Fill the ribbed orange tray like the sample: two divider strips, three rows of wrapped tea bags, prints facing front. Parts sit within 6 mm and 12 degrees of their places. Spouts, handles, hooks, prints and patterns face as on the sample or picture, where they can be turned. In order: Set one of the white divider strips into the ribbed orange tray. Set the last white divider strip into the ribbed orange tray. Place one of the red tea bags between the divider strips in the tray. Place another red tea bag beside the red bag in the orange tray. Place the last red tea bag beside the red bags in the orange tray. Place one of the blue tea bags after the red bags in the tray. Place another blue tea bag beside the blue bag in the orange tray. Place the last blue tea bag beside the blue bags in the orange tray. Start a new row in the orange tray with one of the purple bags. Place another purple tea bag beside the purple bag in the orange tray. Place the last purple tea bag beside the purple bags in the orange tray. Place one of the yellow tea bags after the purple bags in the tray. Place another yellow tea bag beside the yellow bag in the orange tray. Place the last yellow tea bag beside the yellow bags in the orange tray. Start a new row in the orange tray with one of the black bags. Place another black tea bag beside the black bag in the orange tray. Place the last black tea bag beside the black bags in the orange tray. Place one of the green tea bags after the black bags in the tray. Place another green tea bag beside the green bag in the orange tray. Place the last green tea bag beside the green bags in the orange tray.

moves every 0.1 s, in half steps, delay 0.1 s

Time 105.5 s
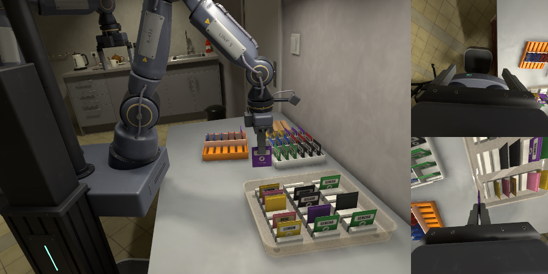C524 R532590414500600500486500401004e480473422 L410533511500600500599500486110e346470465

R490500578501540501500
R488500577503540500500
R487502578501540499500
R489500580500540500500
R488500577500540500500
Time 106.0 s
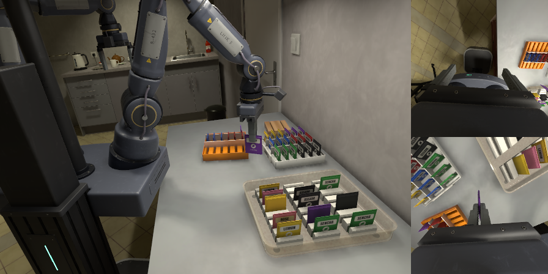C524 R530590436500600500451500413004e480473423 L410533511500600500599500486110e346470465

R489500580500540500500
R487500578501540499500
R488500577501540499500
R489500580503542500500
R489500580501540501500e525512518
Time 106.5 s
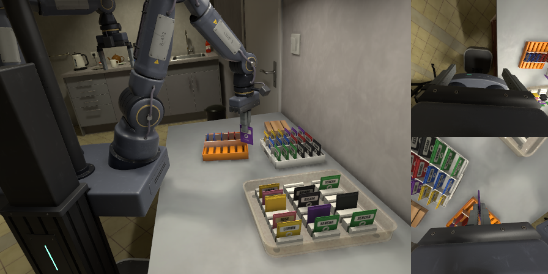C524 R528591458500600500423500436004e484474427 L410533511500600500599500486110e346470465

R489500580500540500500
R488500577500542500500
R489500580501540499500
R488500577501540499500
R487500578501540499500
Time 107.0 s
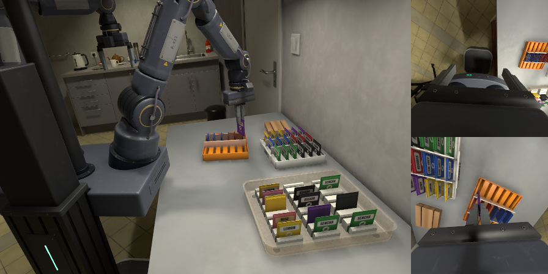C524 R526591479500600500405500469004e490478435 L410533511500600500599500486110e346470465

R487500578500540500500
R488500577500540500500
R490500575501540501500
R491500563503532500500
R492500547501524499500
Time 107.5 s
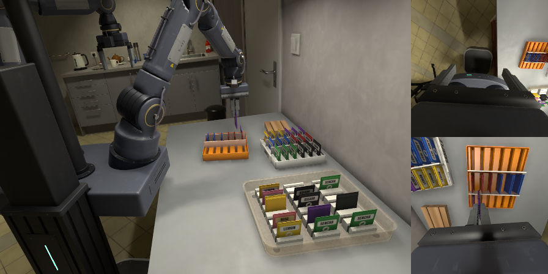C524 R523592500500600500400500503004e493483447 L410533511500600500599500486110e346470465

R492498526501514499500
hold
R499498499
R500498497500500500500
R499498499
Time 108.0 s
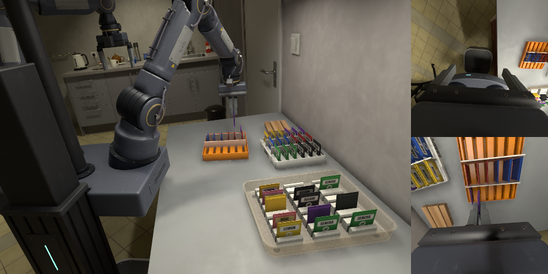C524 R523592503500600500400500510004e493484449 L410533511500600500599500486110e346470465

R499500499
R497514497
R497528497
R497538497
R499538499
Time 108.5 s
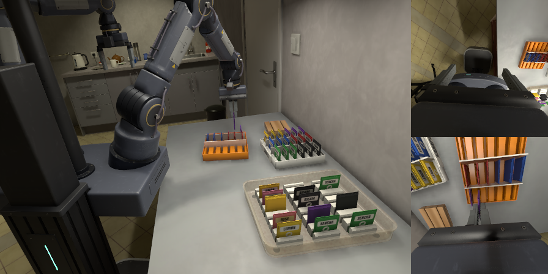C524 R523597503500600500400500510004e495486452 L410533511500600500599500486110e346470465

R498534496
R498526493e513514507
R498526493
R498526496
R499524499
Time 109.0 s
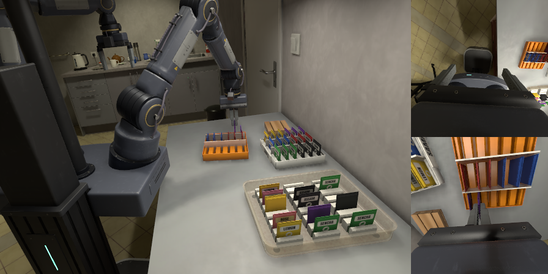C524 R523606502500600500400500510004e498490455 L410533511500600500599500486110e346470465

R497522500
R497518500
R499514499
hold
hold
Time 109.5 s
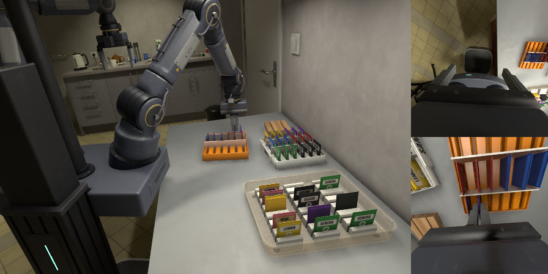C524 R523611502500600500400500510004e499492457 L410533511500600500599500486110e346470465

hold
R496498499500500500513
hold
R499498499
hold
R499492499
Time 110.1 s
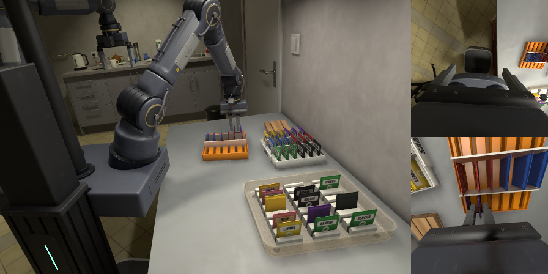C524 R523611503500600500400500510017e499492457 L410533511500600500599500486110e346470465

R498468496
R500446489500496500500
R508448456500484500500
R519466422500472500500
R525482403500464500500
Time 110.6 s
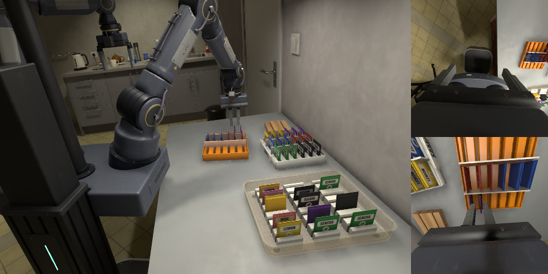C524 R524602496500600500400500502017e496485448 L410533511500600500599500486110e346470465

R525494400500462500500
R525500400500464500500
R526500401500464500500
R525500400499464499500
R525500400499462499500e497492456
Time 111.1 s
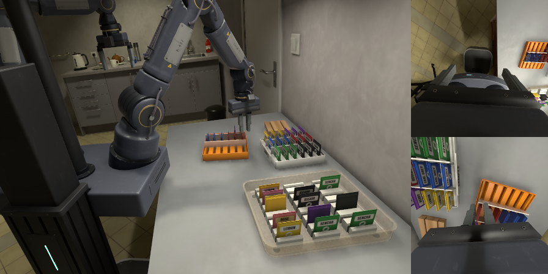C524 R532601470500600500405500468017e495481434 L410533511500600500599500486110e346470465

R526500399500462500500
R526498401500464500500
R525498400500462500500
R526500399500462500500
R526500399499462499500
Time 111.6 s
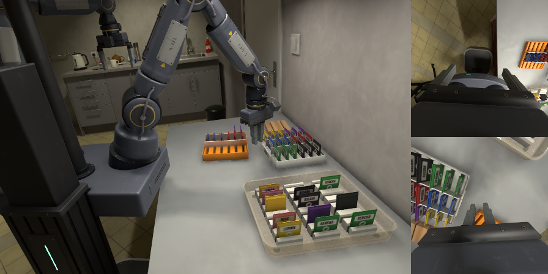C524 R539601443500600501422500438017e494480425 L410533511500600500599500486110e346470465

R525500400499462499500
R523500399500462500500
R525500400499462501500
R525498400499462501500
R525498400500462500500e514514464
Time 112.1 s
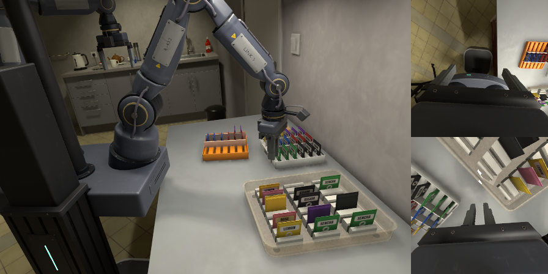C524 R546601416500600500448500415017e497482418 L410533511500600500599500486110e346470465

R524500402500462497500e516518460
R526500399499462499500e518520460
R525500403500464500500
R525500403500464500500
R525500400499462499500
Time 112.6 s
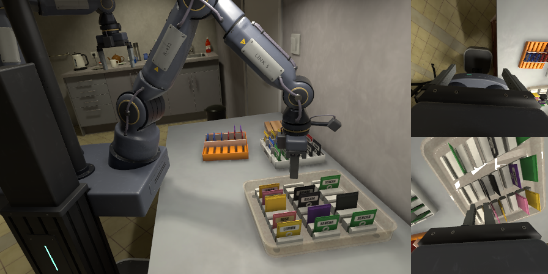C524 R553602389500600500479500402017e501488407 L410533511500600500599500486110e346470465

R525500403499462499500
R520500417500470500500e519530468
R515500437500476500500e519526482
R507498469e511514494
R501498487499496499500
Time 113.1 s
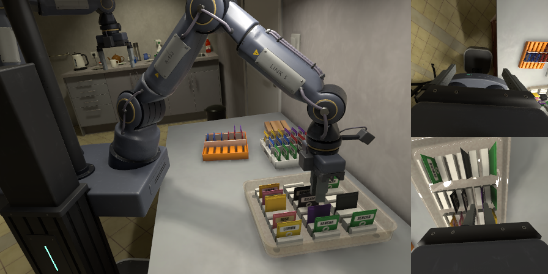C524 R558602368500600500507500400017e506495399 L410532511500600500599500486110e346470465

hold
hold
R499522501
R497546500500500500497
R497546497
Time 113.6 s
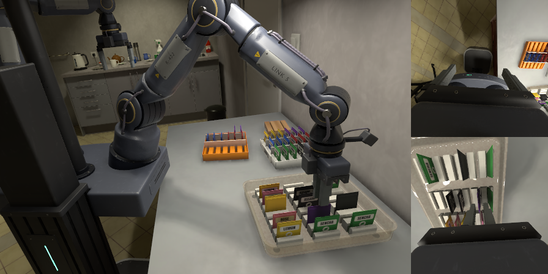C524 R558605368500600500507500400017e507497398 L410533511500600500599500486110e346470465

R498532496
R500514497
hold
hold
R497498500500500500497
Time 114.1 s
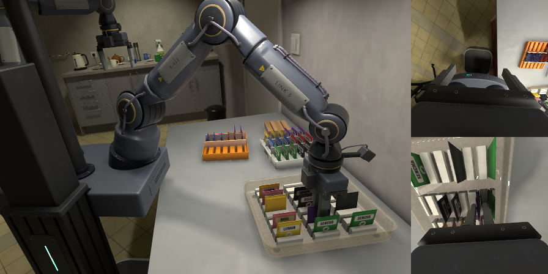C524 R558611367500600500507500400014e509500397 L410533511500600500599500486110e346470465

hold
R499498499500500500497
R499498499
R497498500500500500497
R497498500
